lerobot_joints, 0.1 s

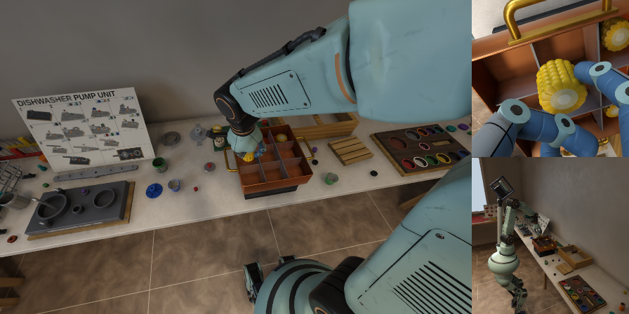R joints -23 2 120 -19 48 79, 372 104 209, 15 -15 -98, 70 -68 21, 44, tips 0 28 103, 29 15 151, -25 14 151. Torso joints 275. Base. Head -10 55. Camera 44 197 674, 57 -10 -82, -17 -98 0
{"j1.pos": -22.8, "j2.pos": 1.6, "j3.pos": 120.4, "j4.pos": -19.4, "j5.pos": 47.6, "j6.pos": 79.2, "grip.pos": 31, "thumb_x.pos": 0.0, "thumb_y.pos": 28.2, "thumb_z.pos": 102.8, "index_x.pos": 29.1, "index_y.pos": 15.2, "index_z.pos": 150.9, "middle_x.pos": -25.3, "middle_y.pos": 14.4, "middle_z.pos": 151.1, "t1.pos": 274.8, "forward.pos": 0.0, "left.pos": 0.0, "turn_left.pos": 0.0, "pan.pos": -10.0, "tilt.pos": 54.9}

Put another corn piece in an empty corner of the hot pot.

{"j1.pos": -24.8, "j2.pos": -2.7, "j3.pos": 127.3, "j4.pos": -20.1, "j5.pos": 46.1, "j6.pos": 82.5, "grip.pos": 20, "thumb_x.pos": 0.0, "thumb_y.pos": 27.9, "thumb_z.pos": 102.4, "index_x.pos": 25.1, "index_y.pos": 14.6, "index_z.pos": 150.0, "middle_x.pos": -20.6, "middle_y.pos": 14.0, "middle_z.pos": 150.3, "t1.pos": 274.8, "forward.pos": 0.0, "left.pos": -0.1, "turn_left.pos": 0.0, "pan.pos": -9.9, "tilt.pos": 55.0}
